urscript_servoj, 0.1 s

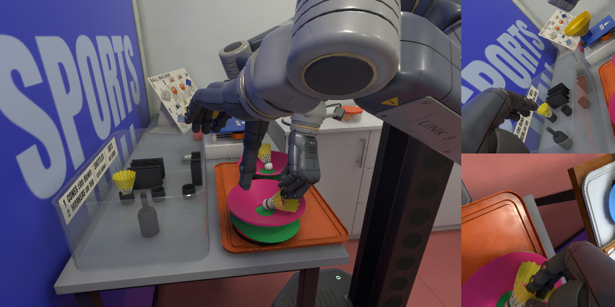R joints -14 67 -99 94 49 -76 -2, 287 128 106, 44 -35 -82, -23 84 -49, 2, tips 15 38 124, 23 52 126, 6 56 125, -10 40 64, -21 39 58. L joints 81 51 -57 94 103 -92 -65, 427 298 282, 22 -31 -93, -31 88 -37, 96, tips 15 12 123, 21 -106 124, 4 -106 125, -13 -107 122, -28 -104 102. Torso joints 688. Base. Camera 450 653 435, -7 -91 -40, -100 9 -3
servoj([-0.2384, 1.1688, -1.7266, 1.6378, 0.8566, -1.3254, -0.0346]) # right
rq_move(251) # right
set_thumb([0.015, 0.038, 0.124]) # right
set_index([0.023, 0.052, 0.126]) # right
set_middle([0.006, 0.056, 0.125]) # right
set_ring([-0.010, 0.040, 0.064]) # right
set_little([-0.021, 0.039, 0.058]) # right
servoj([1.4066, 0.8880, -0.9876, 1.6476, 1.7938, -1.6122, -1.1297]) # left
rq_move(0) # left
set_thumb([0.015, 0.012, 0.123]) # left
set_index([0.021, -0.106, 0.124]) # left
set_middle([0.004, -0.106, 0.125]) # left
set_ring([-0.013, -0.107, 0.122]) # left
set_little([-0.028, -0.104, 0.102]) # left
set_torso([0.688])
set_base([0.000, 0.000, 0.0000])

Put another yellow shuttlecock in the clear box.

servoj([-0.2025, 1.2317, -1.6771, 1.6876, 0.9218, -1.3639, -0.0425]) # right
rq_move(255) # right
set_thumb([0.015, 0.041, 0.123]) # right
set_index([0.023, 0.051, 0.125]) # right
set_middle([0.006, 0.055, 0.125]) # right
set_ring([-0.010, 0.041, 0.063]) # right
set_little([-0.021, 0.039, 0.057]) # right
